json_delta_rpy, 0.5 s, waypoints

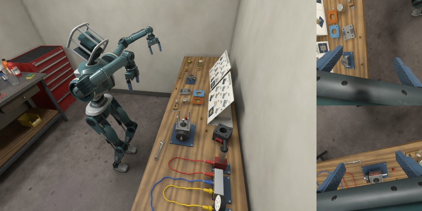R 400 -116 406, 0 0 -100, 0 100 0, 110. L 367 542 378, 31 -32 -90, -87 28 -40, 110. Base. Camera 854 -977 992, -26 73 -63, 96 26 -9

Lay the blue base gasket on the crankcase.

{"right": {"position": {"x": 0.2, "y": -0.1, "z": 0.5}, "rotation": {"roll": 0.0, "pitch": 0.1, "yaw": 0.0}}, "left": {"position": {"x": 47.2, "y": -6.5, "z": -81.2}, "rotation": {"roll": -7.7, "pitch": 8.1, "yaw": 7.0}}}
